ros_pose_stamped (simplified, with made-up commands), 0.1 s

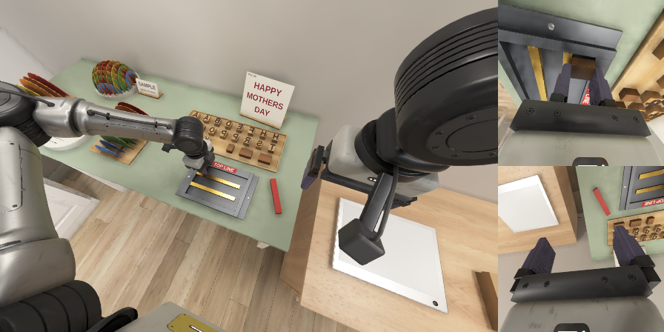R 360 -79 318, 0 0 -100, 0 100 0, 94. L 426 272 42, 0 0 -100, 100 1 0, 31. Camera 220 23 566, 44 17 -88, 36 -93 0
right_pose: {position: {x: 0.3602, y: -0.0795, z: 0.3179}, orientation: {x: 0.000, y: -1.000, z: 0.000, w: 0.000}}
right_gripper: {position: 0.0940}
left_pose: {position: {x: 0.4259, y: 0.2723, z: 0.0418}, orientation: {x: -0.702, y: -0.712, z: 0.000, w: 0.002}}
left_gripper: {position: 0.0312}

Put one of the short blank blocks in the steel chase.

right_pose: {position: {x: 0.3603, y: -0.0793, z: 0.3183}, orientation: {x: 0.000, y: -1.000, z: 0.000, w: 0.000}}
left_pose: {position: {x: 0.4258, y: 0.2755, z: 0.0337}, orientation: {x: -0.702, y: -0.712, z: 0.000, w: 0.002}}
left_gripper: {position: 0.0253}
